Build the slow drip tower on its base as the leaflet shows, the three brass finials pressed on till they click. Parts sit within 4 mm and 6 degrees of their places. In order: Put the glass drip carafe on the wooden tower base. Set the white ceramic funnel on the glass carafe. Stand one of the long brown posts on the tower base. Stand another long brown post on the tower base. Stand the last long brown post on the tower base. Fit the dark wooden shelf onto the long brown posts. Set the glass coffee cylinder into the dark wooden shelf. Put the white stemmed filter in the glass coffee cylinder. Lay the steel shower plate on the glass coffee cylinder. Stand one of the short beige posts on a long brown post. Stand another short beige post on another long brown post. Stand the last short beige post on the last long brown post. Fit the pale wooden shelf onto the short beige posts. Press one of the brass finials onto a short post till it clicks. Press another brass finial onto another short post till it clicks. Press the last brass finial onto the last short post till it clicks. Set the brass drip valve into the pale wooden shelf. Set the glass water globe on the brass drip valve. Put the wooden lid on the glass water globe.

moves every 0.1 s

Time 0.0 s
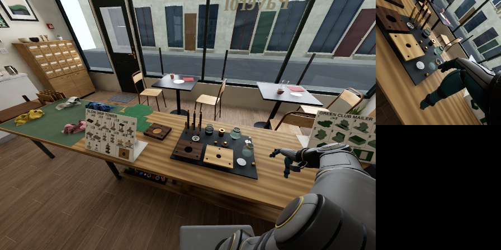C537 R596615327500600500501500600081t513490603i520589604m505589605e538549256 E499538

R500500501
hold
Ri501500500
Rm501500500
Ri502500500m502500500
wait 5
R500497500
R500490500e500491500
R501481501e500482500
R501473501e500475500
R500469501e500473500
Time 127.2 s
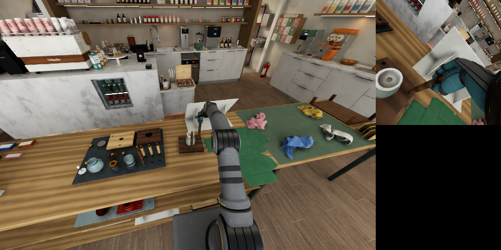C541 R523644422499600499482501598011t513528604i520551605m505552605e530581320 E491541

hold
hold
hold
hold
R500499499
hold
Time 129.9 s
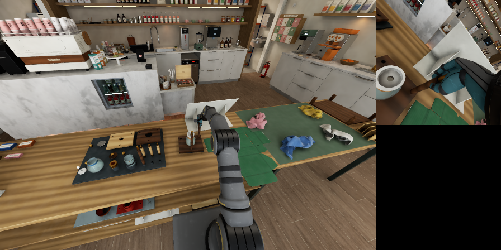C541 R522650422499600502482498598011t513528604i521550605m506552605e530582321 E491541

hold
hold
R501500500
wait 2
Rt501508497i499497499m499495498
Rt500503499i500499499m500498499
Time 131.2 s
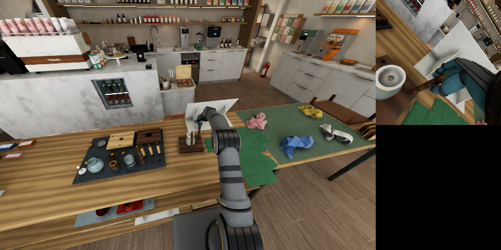C541 R522650422499600502482498598022t513523604i521557605m505558605e531581320 E491541

Rt500495500i499505500m500504500
hold
hold
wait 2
R500491500t500497500i500502500m500502500
R500481500
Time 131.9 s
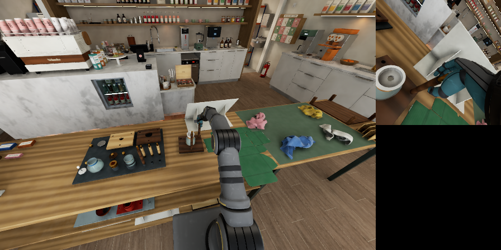C541 R522649422499600502482497598031t513518604i520561605m506561605e531581320 E491541

R500468500
R499460499
R494459496500499500500
R487465490500498500500
R473473483500495500500
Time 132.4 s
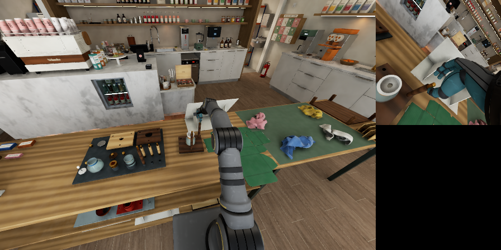C541 R519634420499600503481497598033t513516604i520562605m506562605e529576317 E491541

R461480475500493499500
R450486469499492499500
R445490465499491499500
R443493464499490500500
R443494464499489500500
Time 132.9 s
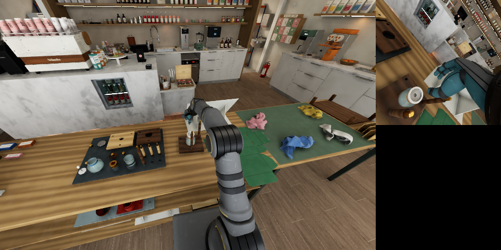C541 R498629408499600502469498595033t513516604i520562605m506562605e523566308 E491541

R443496464499489500500
R442497464499489500500
R442498463499488500500
R442499463499488500500
R442500463500488500500
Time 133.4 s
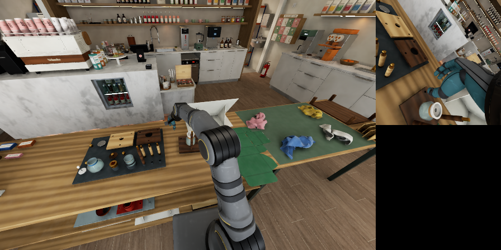C541 R473628393499600501453499588033t513516604i520562605m506562605e517561301 E491541

R443500464500488500500
R443501464499489500500
R443502464499489500500
R442503464499489500500
R442504464500489500500
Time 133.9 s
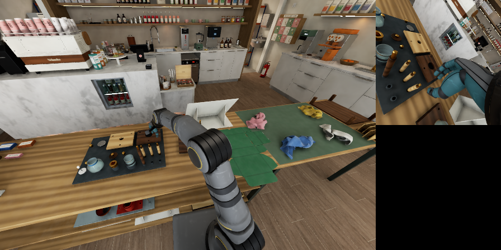C541 R449629379500600500440499580033t513516604i520562605m506562605e510561297 E491541

R444505465500490500500e476506492
R448506467500491500500
R455507471499493500500
R465507477500494500500
R476507485500496500500
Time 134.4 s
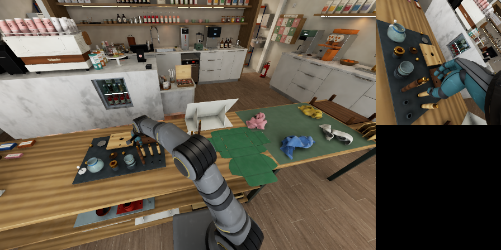C541 R429632367500600500431500572033t513516604i520562605m506562605e502564295 E491541

R485507490500497500500
R492505495
hold
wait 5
R502499501
hold
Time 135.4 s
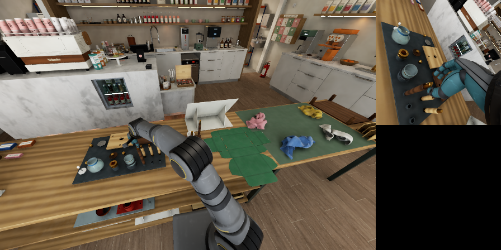C541 R426634365500600500430500571033t513516604i520562605m506562605e499565295 E491541

R502499501
hold
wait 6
R502508501
R502518500500500501500
R502530500
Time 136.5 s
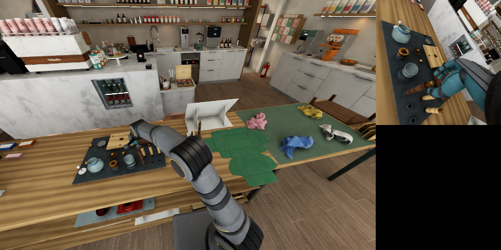C541 R426637365500600500430500571033t513516604i520562605m506562605e499566295 E491541

R501536500
R501535500
R501529500
R501518500
hold
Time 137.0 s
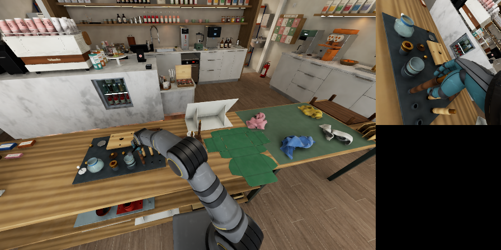C541 R426649365500600500430500571033t513516604i520562605m506562605e497569298 E491541

hold
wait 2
Rt500505500i500494500m500495500
Rt500511500i500489500m500489500
Rt500507500i500493500m500493500
Rt500505499i500498499m500499499
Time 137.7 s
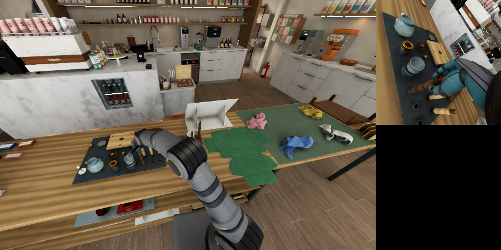C541 R426650365500600500430500571017t513524604i520554606m506554605e497569298 E491541

Rt500499500i500497500m500498500
Rt500502500m500496500
Rt500502501i500497500
Rt500503500
Ri500497499
Rt501507498i499495499m500497499
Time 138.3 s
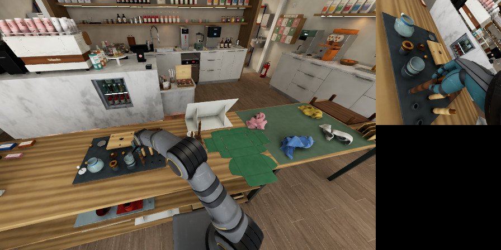C541 R426650365500600500430500571013t513525605i520551605m506552605e497569298 E491541

Rt501512496i499493498m499495498
Ri499494498
Rt501513496i499493498m500493497
Rt501512496m500493497
hold
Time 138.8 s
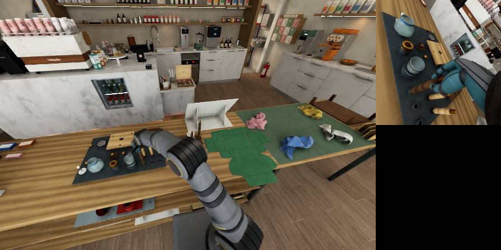C541 R426650365500600500430500571010t513527604i521549605m505551605e497569298 E491541

hold
R501491500
R502482501
R508473504500501500500
R516470507500502500500
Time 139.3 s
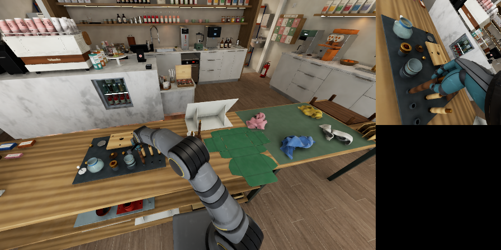C541 R427644366500600500430500571010t513527604i521549605m505551605e498568297 E491541

R531473514500504500500
R544478521500506500500
R554484527499507500500
R559488530500508500500
R560492532500509500500
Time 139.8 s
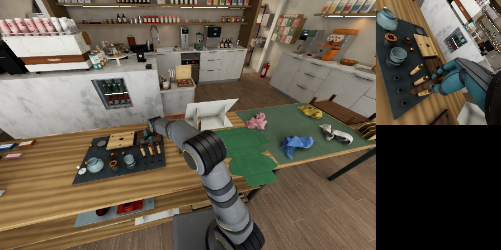C541 R446636375499600500437499577010t513527604i521549605m505551605e507562297 E491541

R561494534500509499500
R560497535500509499500
R559499537500509499500
R558501539500510500500
R556502542500510500500
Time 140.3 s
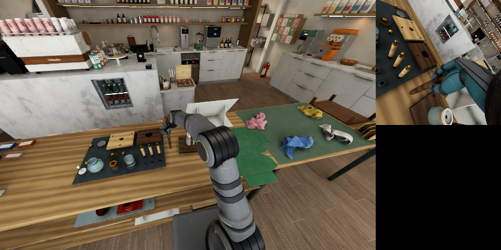C541 R471636389500600500448500585010t513527604i521549605m505551605e516561300 E491541

R553505545500509500500
R548507548500509500500
R540511552500508500500
R529514553500508500500
R515515549500507500500
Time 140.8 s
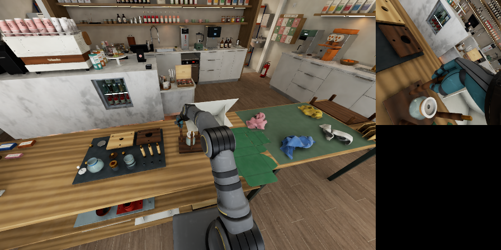C541 R488640409500600499458501591010t513527604i521549605m505551605e520571312 E491541

R502515542501505500500
R494512530501504500500
R491508519
R493504510
hold
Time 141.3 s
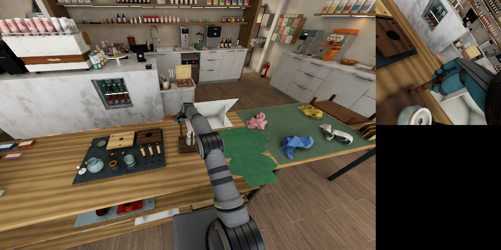C541 R487644420500600500463501593010t513527604i521549605m505551605e517586321 E491541

hold
hold
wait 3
R500499499
hold
hold
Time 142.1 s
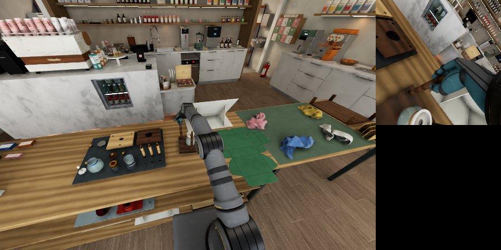C541 R486644420500600500463500593010t513527604i521549605m505551605e517586321 E491541

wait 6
R500500500
R498501501
R497503502
R497505502
R499506501
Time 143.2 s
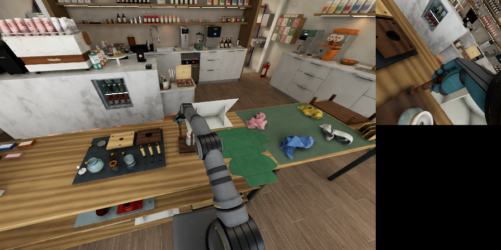C541 R485645420500600500463500593010t513527604i521549605m505551605e516588322 E491541

R500506500
R502506499
R502506498501500501500
R503506498501500502500
R503506498501500502500
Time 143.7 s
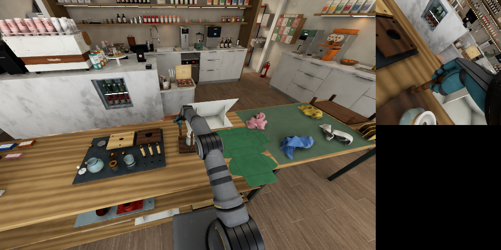C541 R486648420499600501463499593010t513527604i521549605m505551605e517587322 E491541

R503506498501500502500
R503506498
R502505499501500501500
hold
hold
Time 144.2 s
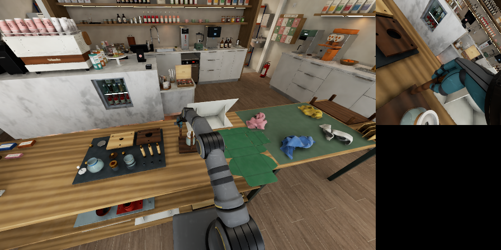C541 R486650420498600502463497593011t513527604i520549605m505551605e518586321 E491541

hold
Rt500509497i498495498m500495498
Rt500503499i499498499m500498499
Rt500499500i500501500m500501500
Rt500499500i501501500m500502500
Rt500499500i500502500m500502500
R501500500t500498500i500503500m500502500
Rt500494500i500507500m500505500
Rt500493500i500509500m500506500
Rt500496500m500505500
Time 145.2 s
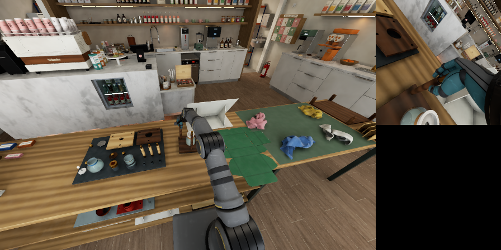C541 R486651419498600502463497593024t512520604i521557605m505557605e518586321 E491541

hold
hold
hold
R501493500t500497500i499502500m500503500
R501486500t500491500i499508500m500509500
R501475500t500486500i500513500m500514500
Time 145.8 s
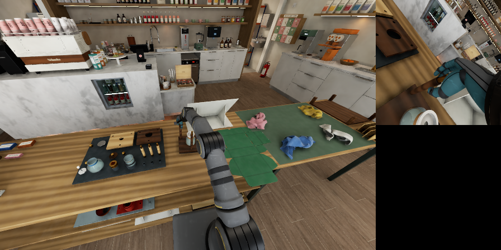C541 R486649419498600502462497593035t512516604i520563605m505563605e518585321 E491541

R500468500t500483500i500516500m500516500
R500463499t500486500i500514500m500513500
R501463499m500508500
R501467500
R501475500
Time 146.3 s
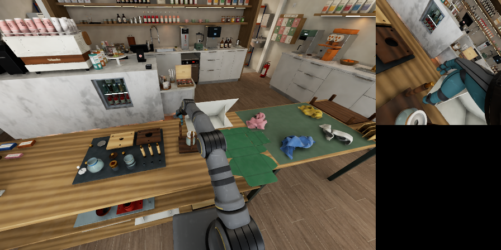C541 R486635419497600502463497593071t512498604i520581606m505581605e518582319 E491541

R501484500
hold
hold
R501499500
hold
hold
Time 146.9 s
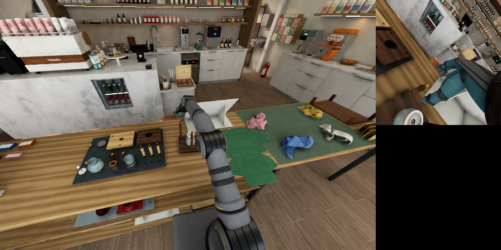C541 R486631419498600502462497593072t512497604i520582606m505581605e518581319 E491541

B501503500
B503511501
B506522502
B510534504
B513544505
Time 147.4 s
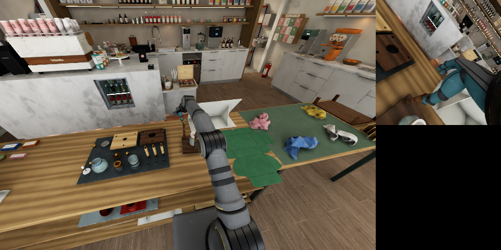C541 R486631419497600502462497593072t512497604i520582606m505581605e517582319 E491541

B515553506
B516559507
B518562507
B518563507
B518562507
